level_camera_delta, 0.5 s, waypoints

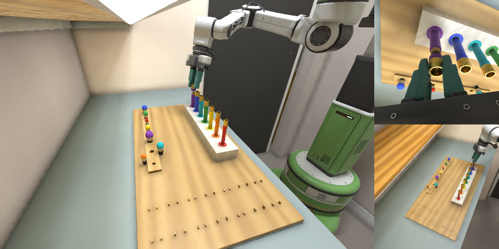R 32 223 720, -18 97 -18, 72 0 -69, 21. Camera 1293, 1 51 86, 100 -1 0

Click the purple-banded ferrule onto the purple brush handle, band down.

R501512501500500500479
